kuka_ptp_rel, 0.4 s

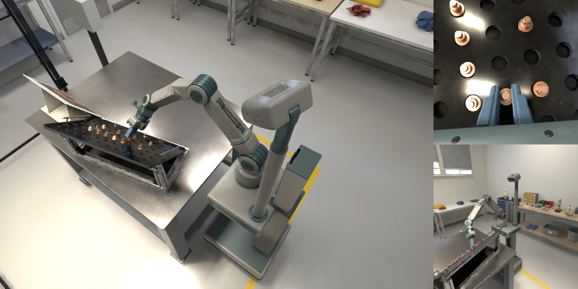R joints -3 38 6 93 59 39 146, 674 214 202, 30 64 -71, 5 -75 -66, 15. Torso joints 590. Base. Camera -199 626 1284, 35 -47 -81, -81 -59 -1

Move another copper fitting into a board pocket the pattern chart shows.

PTP_REL {A1 3.06, A2 -1.73, A3 5.91, A4 6.82, A5 11.83, A6 -11.00, A7 -12.39}
GRIP(0.0)
